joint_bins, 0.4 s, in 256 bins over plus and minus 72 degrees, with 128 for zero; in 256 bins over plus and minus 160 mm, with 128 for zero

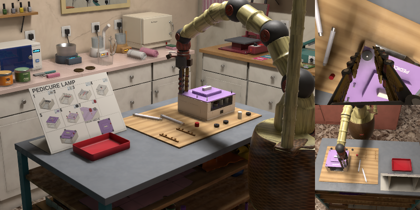R joints 15 38 21 61 0 59 148, 744 -194 139, 1 0 -100, 28 -96 0, 35. Torso joints 264. Base. Camera -692 1731 844, 61 -73 -31, -77 -64 0

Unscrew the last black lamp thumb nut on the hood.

128 128 128 128 128 128 128 35 128 128 128 128
